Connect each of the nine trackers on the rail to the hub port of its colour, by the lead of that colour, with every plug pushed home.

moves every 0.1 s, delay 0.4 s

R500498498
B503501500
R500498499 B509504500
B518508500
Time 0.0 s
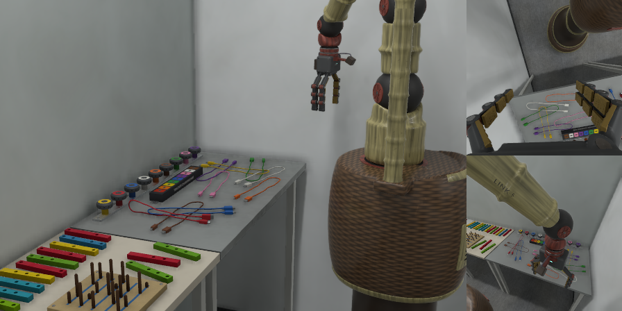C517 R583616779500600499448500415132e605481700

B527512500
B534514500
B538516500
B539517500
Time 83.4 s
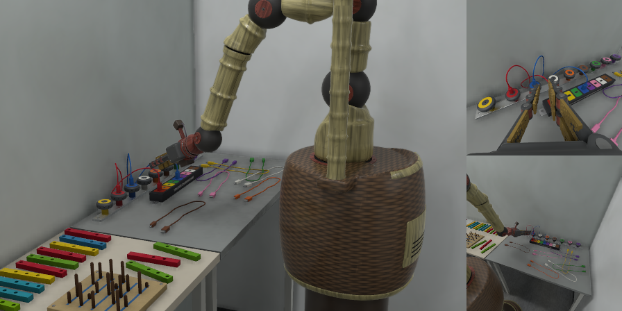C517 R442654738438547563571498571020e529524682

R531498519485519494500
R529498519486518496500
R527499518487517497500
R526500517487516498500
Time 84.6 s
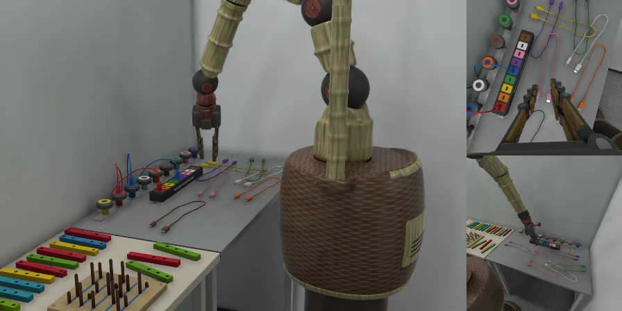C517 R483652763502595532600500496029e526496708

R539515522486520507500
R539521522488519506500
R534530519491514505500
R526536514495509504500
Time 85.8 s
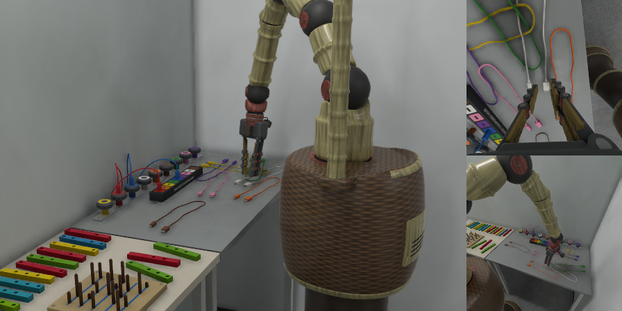C517 R517674785491599488580500440029e545514746

hold
hold
R500498497
R499498497
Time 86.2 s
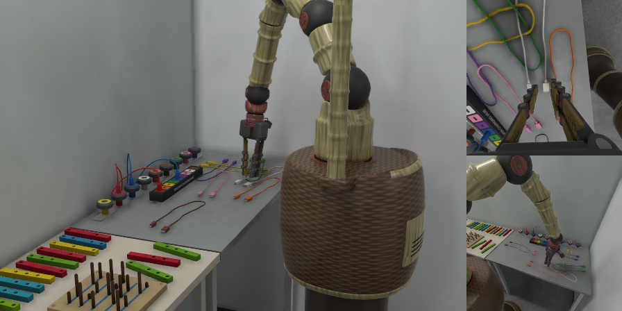C517 R517675785491599488580500440029e545514746

R499498497
hold
hold
hold
R500498499500500500495
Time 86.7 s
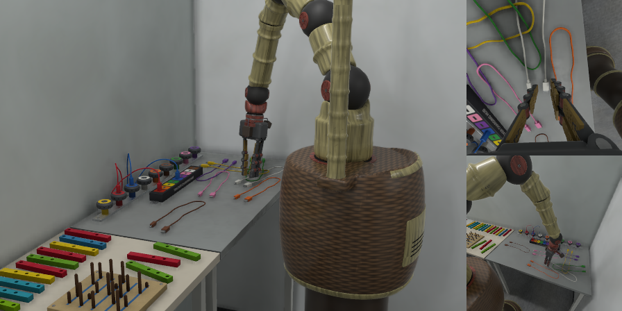C517 R517675784491599488580500440029e544514746

hold
hold
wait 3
R500498497
R498498493
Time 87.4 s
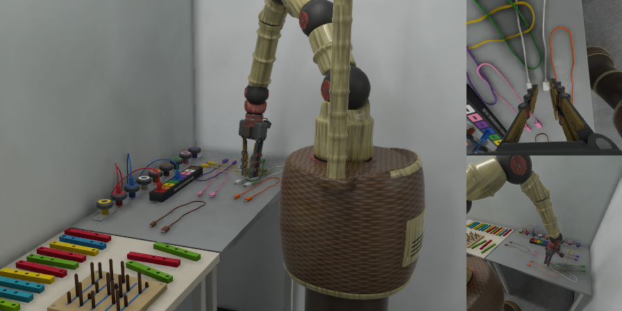C517 R517675784491599488580500440025e544514746

R496499489
R494500484
R492501481
R492501480
R492503482
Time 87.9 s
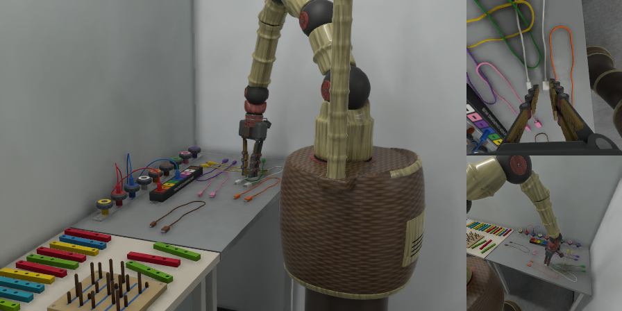C517 R516674783491599488580500440024e544513745

R494506484499500500500
R496509489
R498510495
R500509498
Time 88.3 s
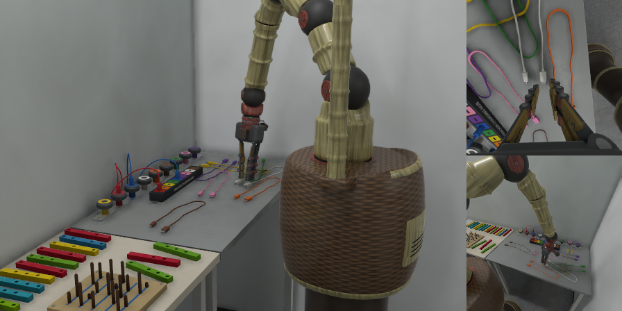C517 R513675776491599488580500440024e541513743

R501507498
R501504498
R499500500
R497498502
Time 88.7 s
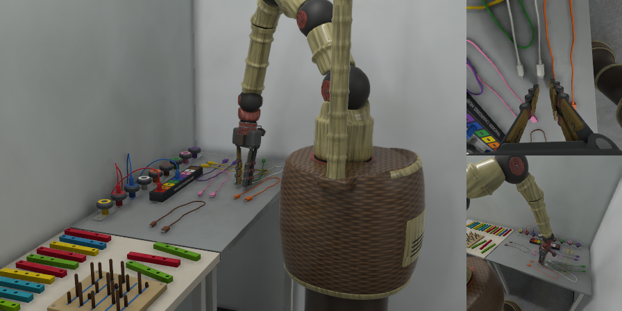C517 R511679772491599487580499440024e538515743

R496499502
R498499503
R503498506
R507498508
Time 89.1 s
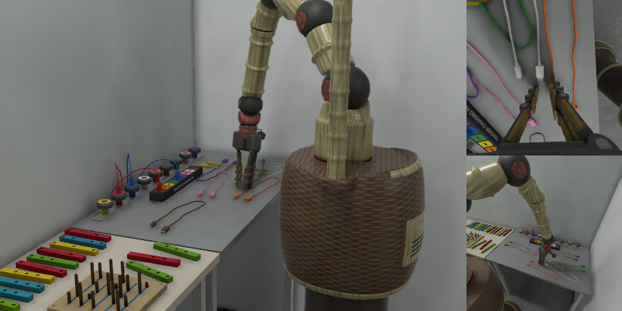C517 R511682772491599487580499440024e538517744

R509498509
R509498509
R508498510
R508498510
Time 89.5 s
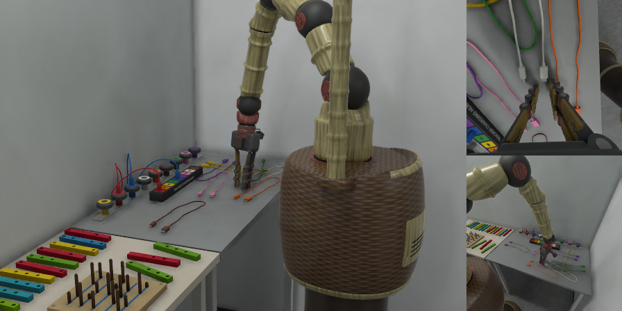C517 R510682774491599487580499441024e538518745

R508498509
R508498509
R508498509
R507498508
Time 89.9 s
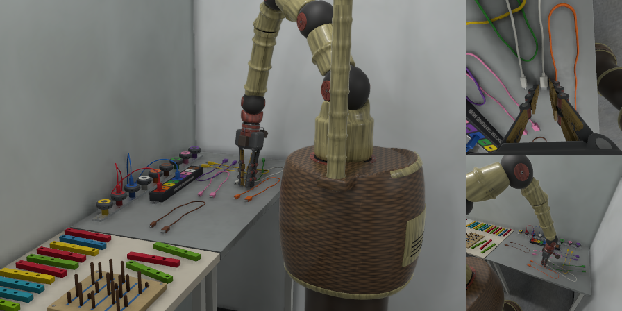C517 R513682778491599487580500440024e541518747

hold
R502499500
hold
R500498499
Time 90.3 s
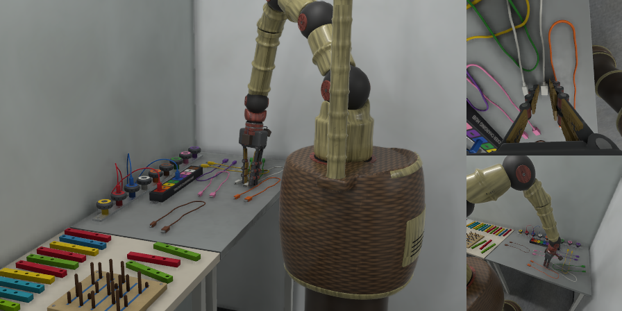C517 R517682783491599487580499440024e543519749

R500498499
hold
R501499498502501499500
R500499497507501495500
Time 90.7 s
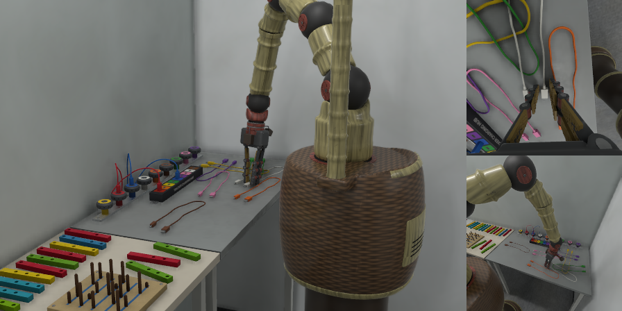C517 R518682784491599487580500440024e544520749

R499500497510500492500
R497501497511500492500
R498502497508500494500
R499500498504500497500
R500499499502500499476
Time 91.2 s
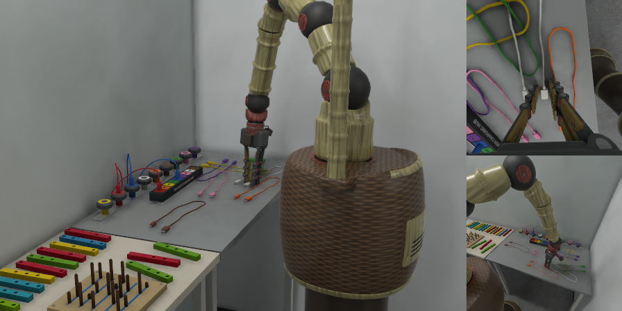C517 R518682784492599489580500440024e542519748

hold
hold
hold
hold
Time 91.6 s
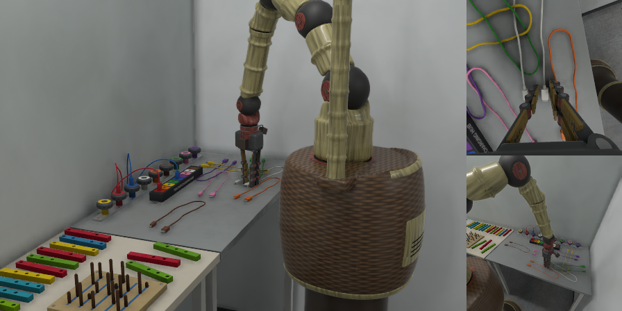C517 R517683784502600502580500440024e537518744

hold
hold
hold
hold
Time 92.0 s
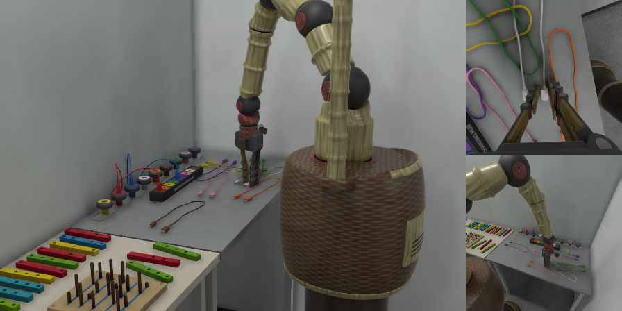C517 R517683784503600503580500440018e537518744

hold
R502485500
R503470502
R505456508
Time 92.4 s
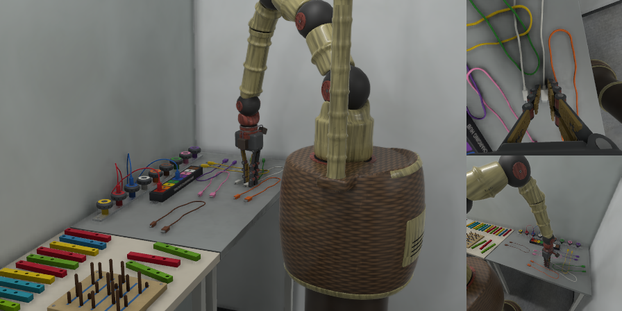C517 R517683784502600503580500440016e537518744

R509451512
R512448520
R515449525
R518450531
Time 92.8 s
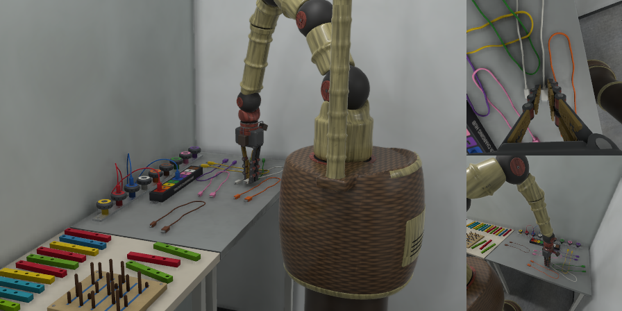C517 R518677785502600504580500440016e539513742

R520452535
R522455537
R523458538
R523461538501500500500
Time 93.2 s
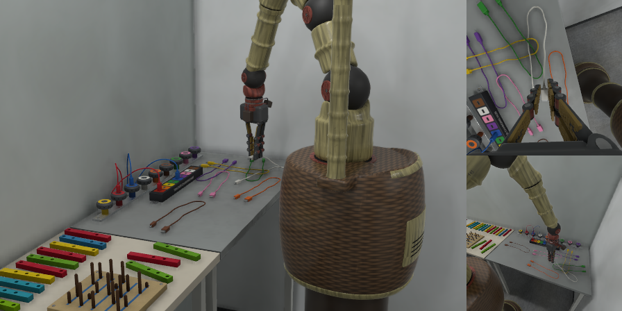C517 R521660791502600503580500440016e547501736

R523462538502500500500
R523460538503500500500
R523456538504500501500
R520453533505500501500
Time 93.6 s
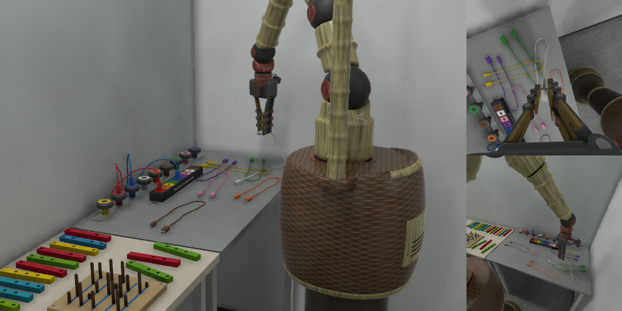C517 R530641806502600503580500440016e556496735

R516450526505500501500
R510445517505500500500
R504441510504500500500
R498438503504501501500
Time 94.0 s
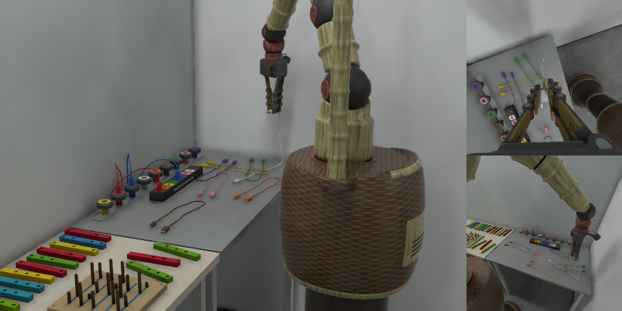C517 R540622825501600506580503440016e562494736

R494438497504501501500
R491438494504500501500
R490440492504499501500
R489442491503500501500
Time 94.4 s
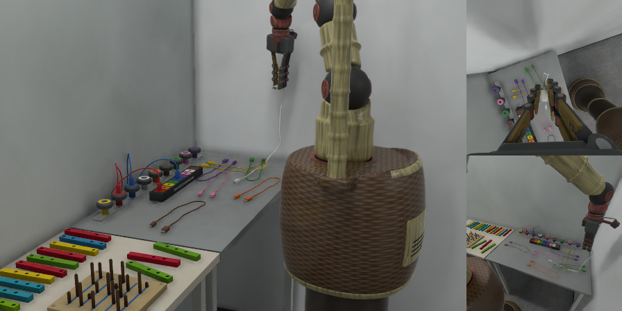C517 R545600834500599513580508440016e566489730

R488441491503500501500
R487442491503500501500
R488444491
R490455491
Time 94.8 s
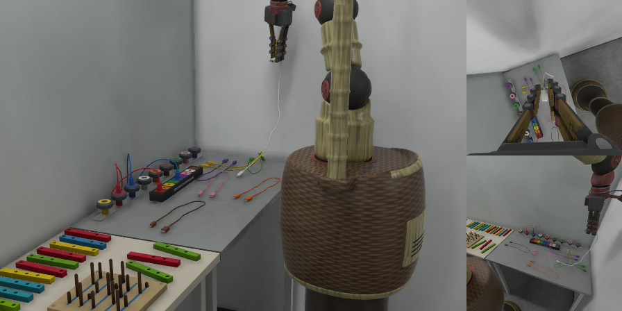C517 R542575832498598518580513441016e567482720

R493468493
R496483496500500500500
R499492498
hold
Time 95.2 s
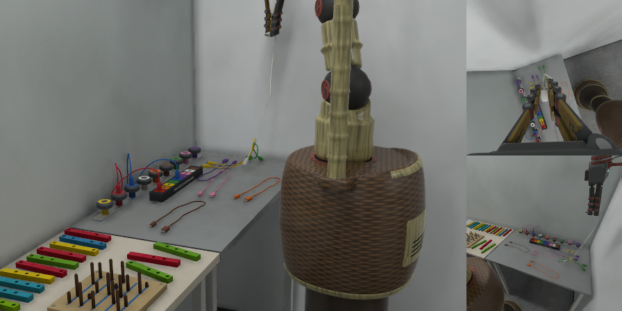C517 R536552829497597522579516441016e567477712

R501497498
hold
hold
hold
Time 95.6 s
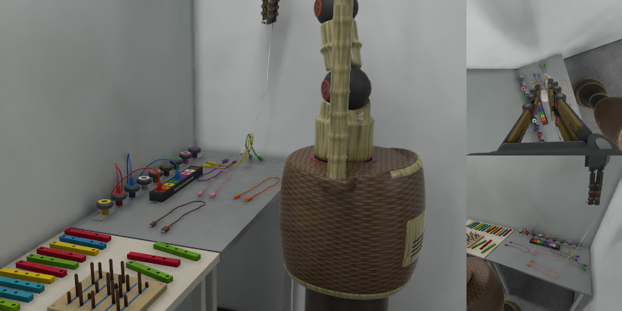C517 R534543828497597522579516441016e566477711

R503508495
R506519492
R509533487501504500500
R510543483500509500500
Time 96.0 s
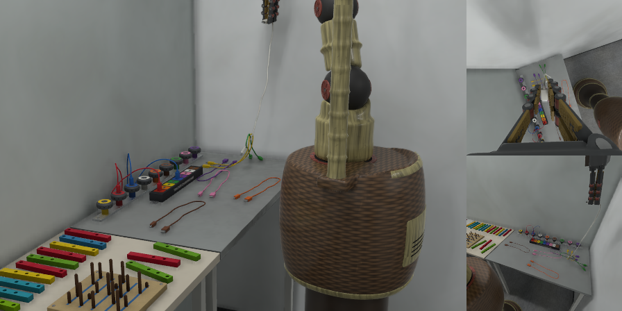C517 R534543828497597522579516441016e566477711

R509549480500517500500
R507548480499525499500
R503543482499530499500
R500537484499532499500
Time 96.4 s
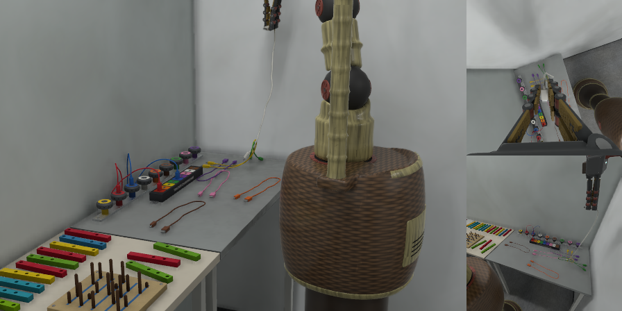C517 R536549826497597523579516441016e567476708

R498532485499533500500
R497530485499533500500
R496528486499534500500
R495528485498535500500
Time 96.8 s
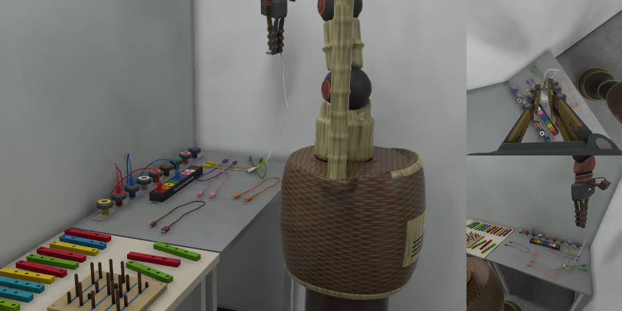C517 R539571818505598522555515418016e567476706

R492528486498535501500
R491527486499535501500
R490527485499535500500
R488527485498536500500
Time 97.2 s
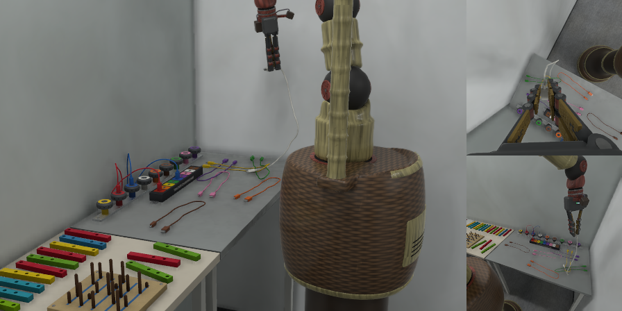C517 R538584813514598516517514402016e563478711

R487526485497536499500
R487527485495536498500
R487526486493536497500
R486526486491536496500
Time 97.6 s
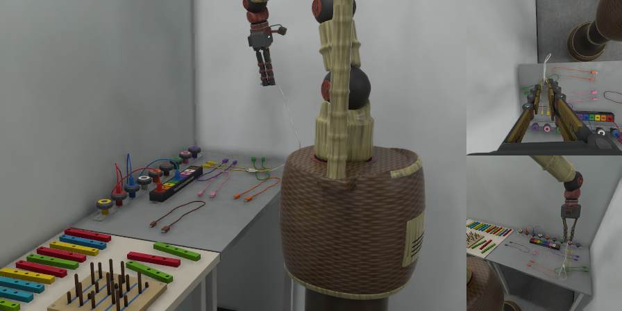C517 R534598807520598504461512409016e558483717

R485525488488536496500
R484525489486535497500
R481523494485535499500
R478520498485535501500
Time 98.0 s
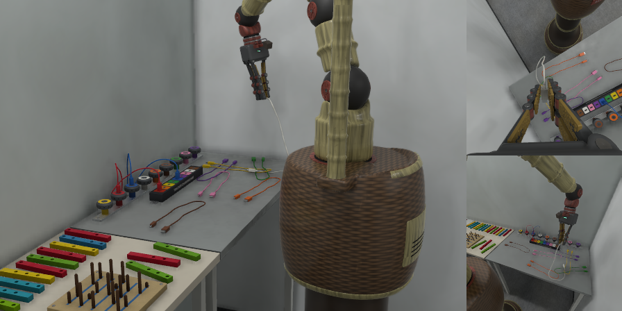C517 R528610801521597486420509440016e552491727

R477517501485535503500
R476516502485535505500
R476515502486536507500
R477515502487536508500
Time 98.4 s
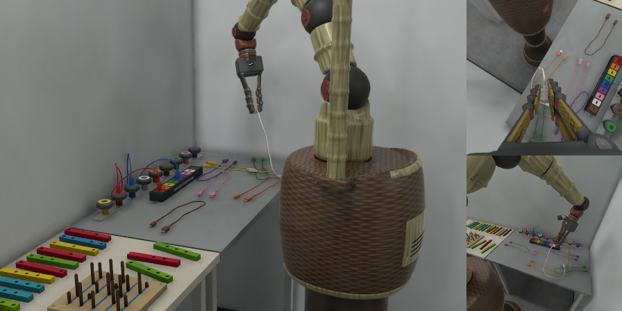C517 R521621798513590459401507486016e548505742

R477514502488535510500
R477515501489535511500
R477515501491535512500
R477513501493534513500
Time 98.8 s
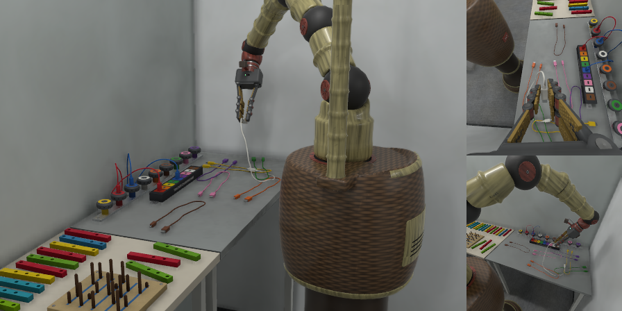C517 R511629799483579441406505534016e551518754

R477512500495533514500
R478512499496532513500
R478512499497531513500
R478512500498529513500
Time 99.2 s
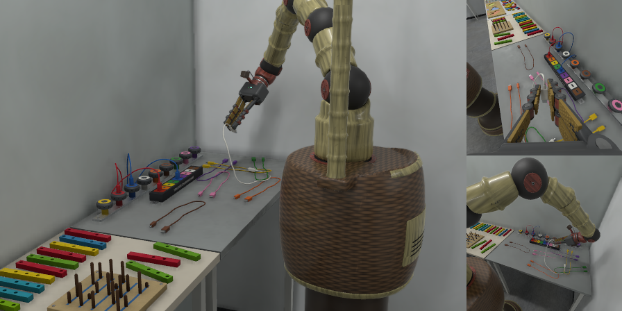C517 R501636800444564447434504575016e559523758

R478513500500527513500
R477512500501525513500
R474513500502524514500
R472515501503523514500
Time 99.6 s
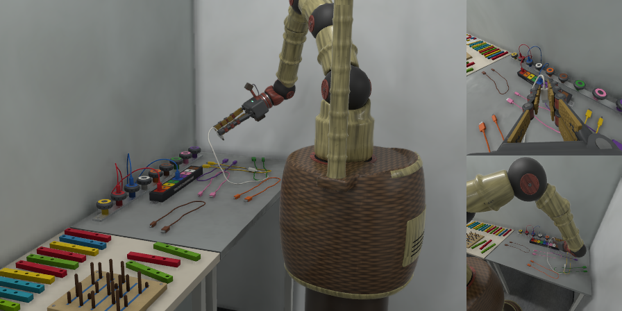C517 R491641800415547475473502596016e562523757

R468519502503521512500
R466524504504518511500
R471532504503513507500
R480538502502508504500
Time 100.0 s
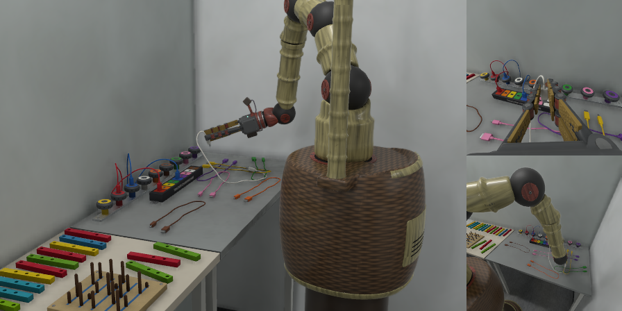C517 R480647800405529508509501600016e557530756

R490532501
R498522499
R500509498
R500503498
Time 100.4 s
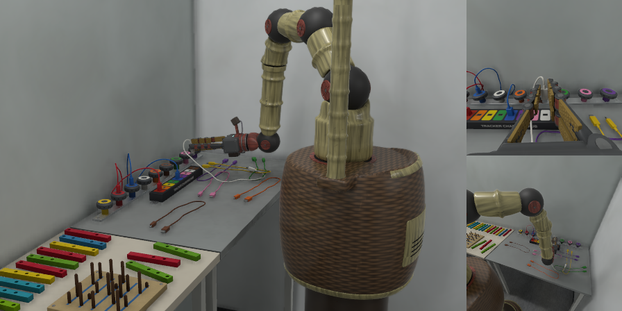C517 R467658802406514532533501594016e542547757

R500500498501500500500
R500499499
Re491499514
Re491498514
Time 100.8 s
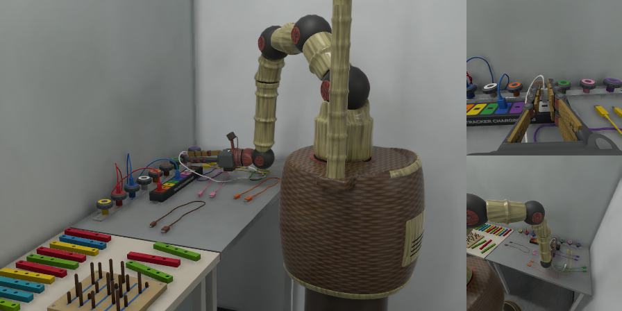C517 R464669803407512535536501593016e538558758

hold
hold
R500500498500501499500
R501502498
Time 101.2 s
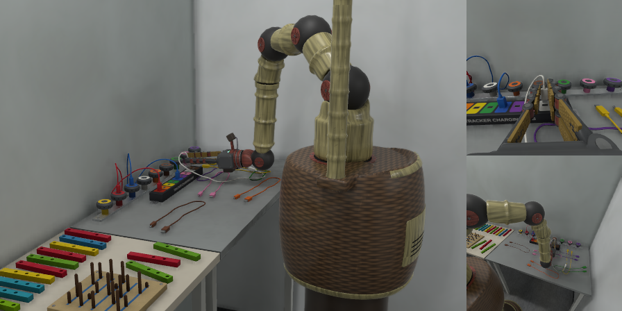C517 R464669803407512535536500593016e538559758

R501503499501501499500
R501502499
R500502499
R500502498500500500508
hold
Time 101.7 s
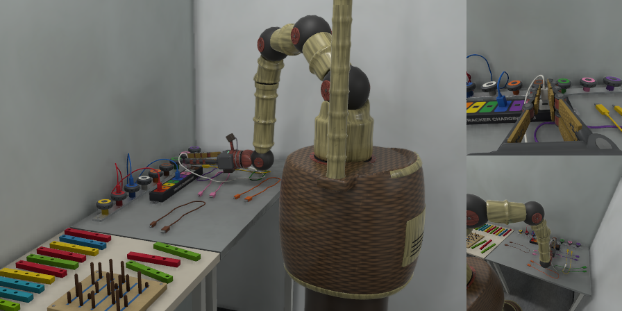C517 R464670803408513536537500593016e538559758

hold
R502500498
R503500497
R504500497
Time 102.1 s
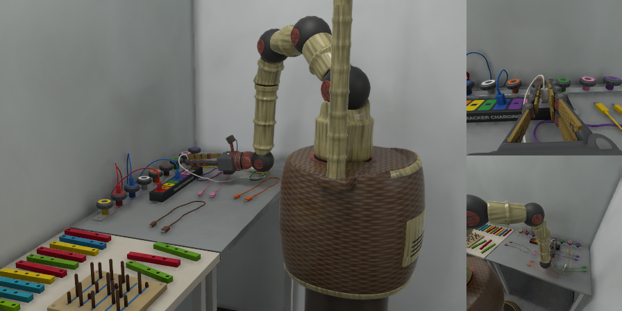C517 R464671803408512537537499593016e538560758

R505501497
hold
hold
R501502498
